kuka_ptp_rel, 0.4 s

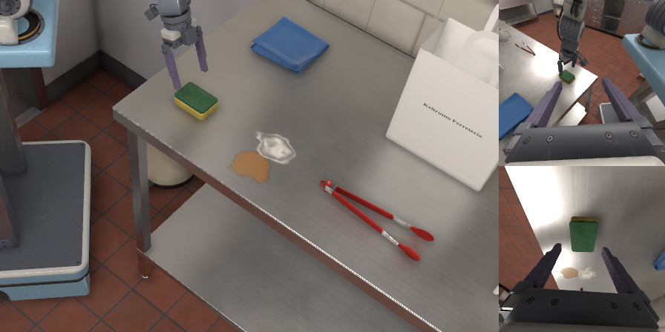R joints -7 34 128 -65 17 119, 666 -199 94, 21 -23 -95, 76 65 1, 80. L joints 14 21 123 58 77 40, 602 60 304, -7 -87 -48, -100 4 7, 80. Torso joints 841. Camera 554 -1338 1195, 15 61 -78, 99 -13 9

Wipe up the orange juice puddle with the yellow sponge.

R: PTP_REL {A1 0.37, A2 0.54, A3 -0.08, A4 -1.74, A5 -0.67, A6 0.39}
